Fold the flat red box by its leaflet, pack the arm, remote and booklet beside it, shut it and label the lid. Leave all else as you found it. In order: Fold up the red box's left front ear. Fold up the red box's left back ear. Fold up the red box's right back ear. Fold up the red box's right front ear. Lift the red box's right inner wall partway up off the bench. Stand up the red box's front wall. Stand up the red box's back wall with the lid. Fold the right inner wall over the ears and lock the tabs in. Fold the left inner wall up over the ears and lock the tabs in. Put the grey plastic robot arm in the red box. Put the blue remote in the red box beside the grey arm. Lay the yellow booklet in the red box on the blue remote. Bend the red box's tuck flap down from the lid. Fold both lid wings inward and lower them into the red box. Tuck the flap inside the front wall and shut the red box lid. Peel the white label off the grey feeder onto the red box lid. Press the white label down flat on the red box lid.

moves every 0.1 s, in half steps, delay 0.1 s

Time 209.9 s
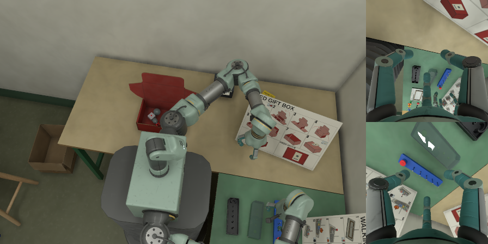C561 R610816316500600500507500600079t500452647i541524647m459524647e570756257 L583798387500600500583500555065t500540647i535480647m465480646e564747454

hold
hold
hold
hold
hold
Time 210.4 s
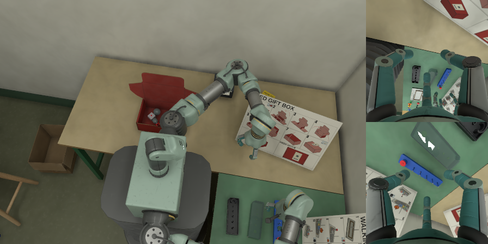C561 R610816316500600500507500600079t500452647i541524647m459524647e570756257 L583798387500600500584500555065t500540647i535480647m465480646e564747454

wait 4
B498498500
B496496500
B495496500
Lt500501500i501500500m499500500 B500500500
L502488514500494500500t500509500i508495500m492496500
